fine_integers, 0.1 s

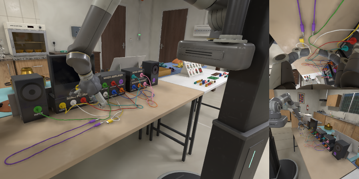R 376 455 106, 26 -32 -91, 94 29 17, 27, tips 0 -26 158, 30 124 157, 0 24 160, -30 124 157. Base. Camera -344 649 437, 82 -47 -32, -49 -87 4
37572,45482,10634,16574,21595,-1298,2656,0,-2610,15782,3034,12433,15724,0,2375,15990,-3034,12437,15690,0,0,0

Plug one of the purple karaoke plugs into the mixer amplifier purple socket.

37305,47905,8734,17222,20681,-2721,2682,0,-2685,15731,3034,12461,15765,0,2386,15982,-3034,12444,15682,2,0,1
